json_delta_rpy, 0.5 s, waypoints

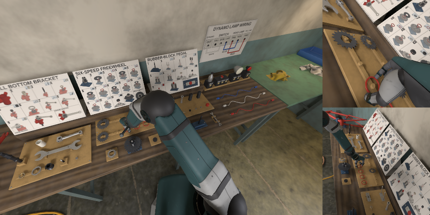R 446 467 25, 1 1 -100, 66 75 1, 26, tips 15 18 124, 15 73 125, 6 44 70. Base. Camera 17 181 796, 64 7 -77, 10 -99 0

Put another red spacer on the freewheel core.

{"arm": {"position": {"x": 0.1, "y": -0.8, "z": 5.8}, "grip": 0.11, "thumb": {"thumb_x": 0.9, "thumb_y": 10.6, "thumb_z": -1.8}, "index": {"index_x": 1.0, "index_y": -10.8, "index_z": -1.8}, "middle": {"middle_x": 0.0, "middle_y": 0.1, "middle_z": -5.9}}}
